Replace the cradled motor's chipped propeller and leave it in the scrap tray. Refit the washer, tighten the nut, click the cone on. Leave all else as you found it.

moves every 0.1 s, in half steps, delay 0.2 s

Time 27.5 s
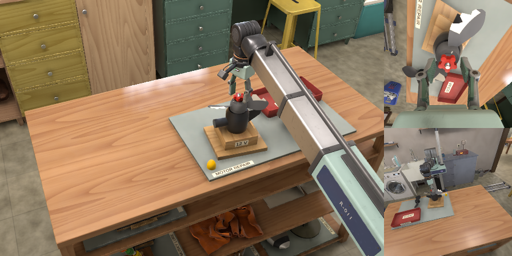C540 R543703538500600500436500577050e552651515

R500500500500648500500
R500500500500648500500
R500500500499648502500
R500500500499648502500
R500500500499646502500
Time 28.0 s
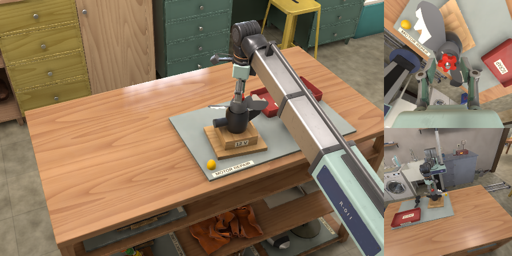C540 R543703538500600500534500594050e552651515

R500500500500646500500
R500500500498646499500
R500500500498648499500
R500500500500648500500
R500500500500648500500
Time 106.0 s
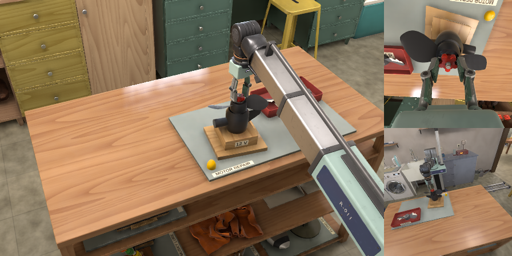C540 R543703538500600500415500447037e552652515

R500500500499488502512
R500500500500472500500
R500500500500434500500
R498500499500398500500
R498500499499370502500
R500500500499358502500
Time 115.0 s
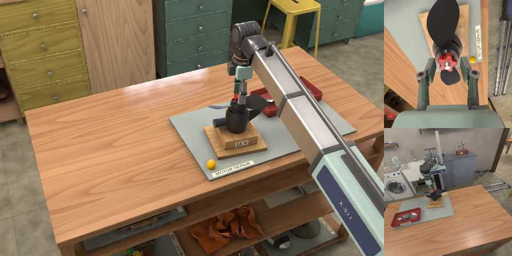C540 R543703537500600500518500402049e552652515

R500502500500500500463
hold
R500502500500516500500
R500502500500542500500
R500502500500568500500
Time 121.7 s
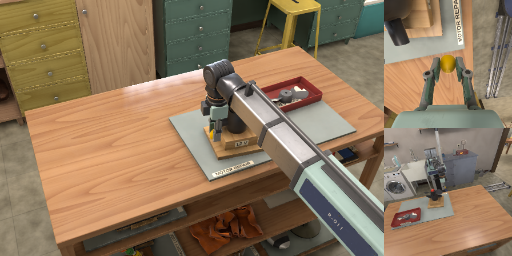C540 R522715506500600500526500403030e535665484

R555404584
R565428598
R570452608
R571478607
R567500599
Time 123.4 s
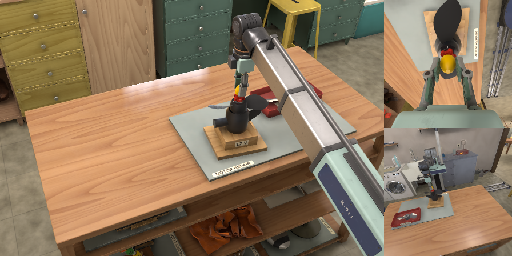C540 R543697538500600500526500403030e552646515

R500520500
R500522500
R500524500
R500528500
R500530500
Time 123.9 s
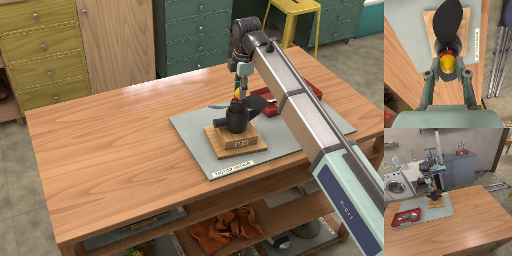C540 R543700538500600500526500403030e552649515

R500524500
R500512500
R500504500
R502496501
hold
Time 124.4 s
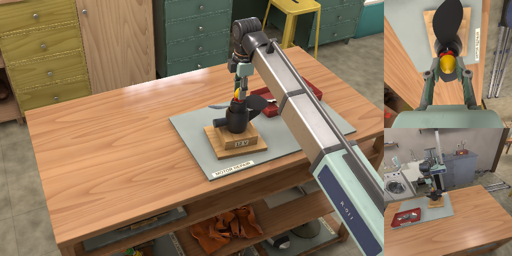C540 R543700538500600501526501404030e552649515

R502494501
hold
hold
R500494500498500499515
hold
hold
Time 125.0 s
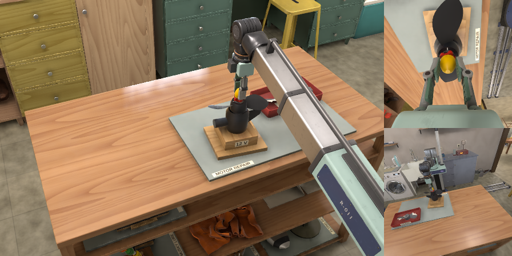C540 R543700538500600501526501403030e552649515

R500500500
R500488500
R501466498
R503434495500500500540
R507404486500500500540
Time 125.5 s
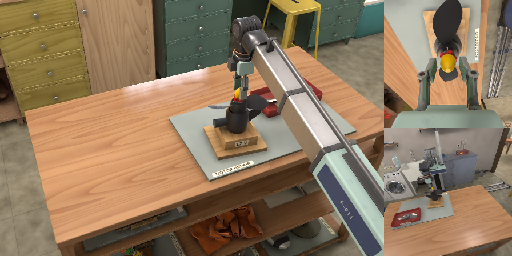C540 R543698538500600500526500403046e552648515

R514390464500500500540
R526392435500500500540
R531412420500500500521
R534434419
R525458440
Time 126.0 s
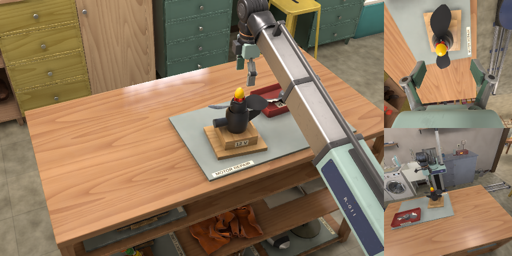C540 R546679531500600500526500403090e554632511

R514478464
hold
hold
hold
hold
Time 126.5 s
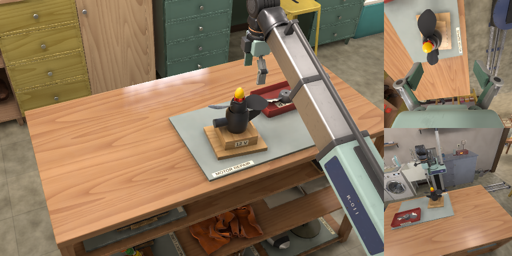C540 R550672521500600500526500403096e558625500

hold
hold
hold
hold
hold
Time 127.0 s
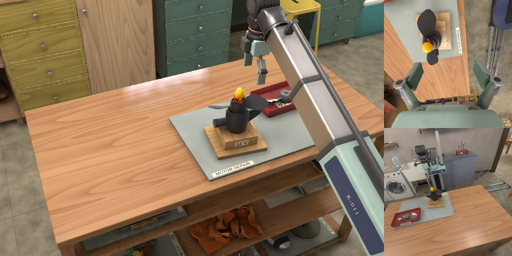C540 R550672521500600500526500403096e558625500

hold
hold
hold
hold
hold
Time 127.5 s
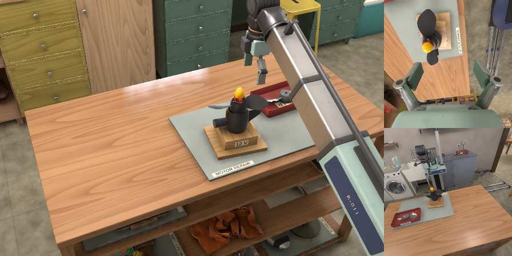C540 R550672521500600500526500403096e558625500

done
